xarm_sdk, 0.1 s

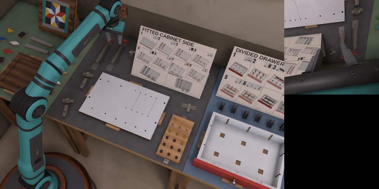R 712 -322 288, -1 0 -100, 9 100 0, 49. Camera -249 -678 1425, 51 11 -85, 21 -98 -1
arm.set_servo_cartesian([712.4, -322.3, 287.9, -179.8, -0.3, 174.8])
arm.set_gripper_position(376)

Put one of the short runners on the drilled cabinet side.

arm.set_servo_cartesian([780.8, -298.4, 287.2, -180.2, 0.0, 173.3])
